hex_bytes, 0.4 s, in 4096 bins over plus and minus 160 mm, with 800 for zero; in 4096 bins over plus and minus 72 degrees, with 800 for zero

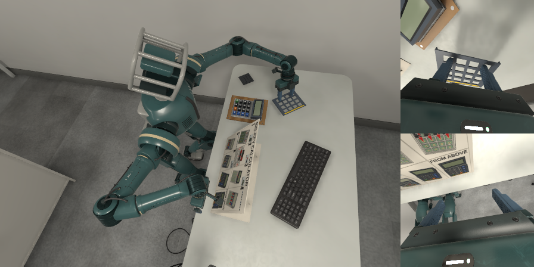R -101 947 183, 0 100 0, -26 0 -96, 110. L 355 1024 735, 10 97 -23, 92 -1 40, 64. Base. Camera 1134, -11 88 46, 99 12 0

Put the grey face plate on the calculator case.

8008008008008008000008C354D7908DD813B717CB800800800
